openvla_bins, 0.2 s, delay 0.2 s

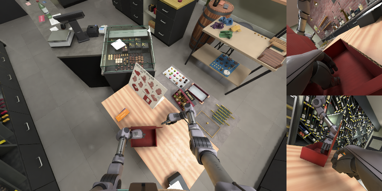R 224 258 879, -38 63 68, -92 -20 -33, 0, tips 33 78 95, 26 110 121, 5 40 64, -11 38 58, -27 37 55. L -19 385 905, 28 37 88, -96 20 22, 16, tips 16 -32 124, 22 -64 125, 5 -63 125, -11 -40 66, -27 -38 60. Base. Head 0 66. Camera 1886, 0 -41 -91

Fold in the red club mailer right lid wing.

126 138 124 130 128 128 0 128 128 128 128 128 128 128 128 128 128 128 128 128 128 128 128 128 128 128 128 128 97 128 128 128 128 128 128 128 128 128 128 128 128 128 128 128 128 128 128 128 128
